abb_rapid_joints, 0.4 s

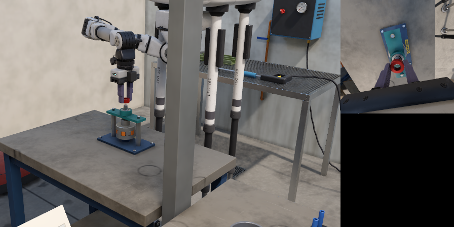R joints 51 104 -82 122 -73 89 -17, 626 85 186, 0 0 -100, -100 0 0, 32. Torso joints 630. Base. Camera 1694 1130 651, -75 -58 -33, -62 78 4
MoveAbsJ [50.8,104.4,-81.7,122.5,-73.4,89.3,-17.4], vmax, fine, tool0;
g_MoveTo 32.5;
Set_torso [630.2];
Set_base [0.0,0.0,0.0];

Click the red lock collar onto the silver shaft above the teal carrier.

MoveAbsJ [50.8,104.1,-82.1,122.8,-73.8,89.0,-17.3], vmax, fine, tool0;
g_MoveTo 22.9;
